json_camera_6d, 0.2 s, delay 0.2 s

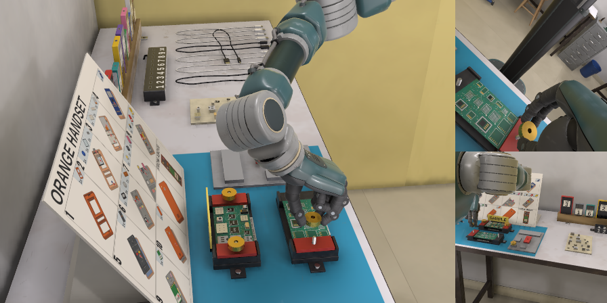R 132 101 835, 2 84 54, 96 -16 21, 18, tips 15 30 124, 24 62 125, 7 64 126, -11 43 56, -22 42 51. Base. Camera 616, -2 -84 -54
{"arm": {"position": [0.132, 0.101, 0.835], "rotation": [-0.263, -0.513, 0.817, 0.965, -0.159, 0.210], "gripper": 0.018, "thumb": [0.015, 0.030, 0.124], "index": [0.024, 0.062, 0.125], "middle": [0.007, 0.064, 0.126], "ring": [-0.011, 0.043, 0.056], "little": [-0.022, 0.042, 0.051]}, "base": [0.000, 0.000, 0.000]}

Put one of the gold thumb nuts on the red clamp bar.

{"arm": {"position": [0.134, 0.120, 0.836], "rotation": [-0.396, -0.483, 0.781, 0.918, -0.224, 0.327], "gripper": 0.003, "thumb": [0.016, 0.038, 0.122], "index": [0.023, 0.058, 0.124], "middle": [0.006, 0.059, 0.123], "ring": [-0.011, 0.043, 0.056], "little": [-0.021, 0.042, 0.051]}, "base": [0.000, 0.000, 0.000]}
